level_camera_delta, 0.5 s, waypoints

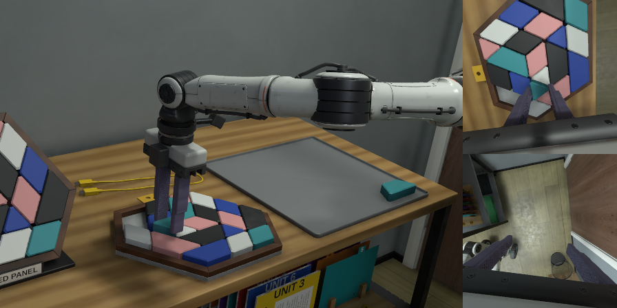R 968 466 1800, 0 100 0, 93 0 38, 128. L -46 636 1134, 0 100 0, 66 -1 -75, 40. Base. Camera 692, 4 39 92, 99 -11 0

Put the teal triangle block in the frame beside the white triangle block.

R500500500 L500510500501500500515 B500500500
